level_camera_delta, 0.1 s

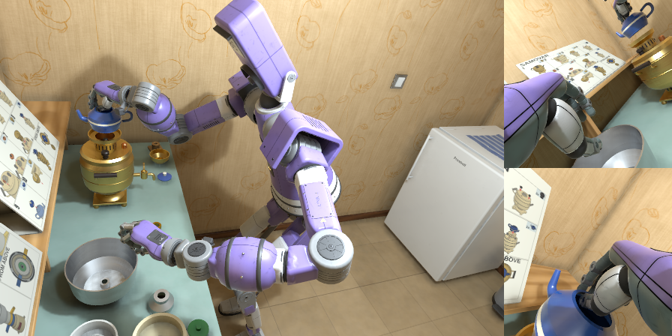R -424 546 1036, -51 82 27, -72 -57 39, 0, tips 14 40 124, 24 53 125, 5 55 124, -11 43 56. L -197 707 630, -58 77 28, 69 64 -34, 34, tips 15 -23 124, 24 -71 125, 6 -71 125, -10 -40 66. Base. Camera 909, 9 56 83, 99 -16 0

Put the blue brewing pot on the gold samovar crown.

R499509499501500500500t503524489i498490496m500490495r500500500 L500500500500500500499t500500500i500500500m500499500r500500500 B500500500
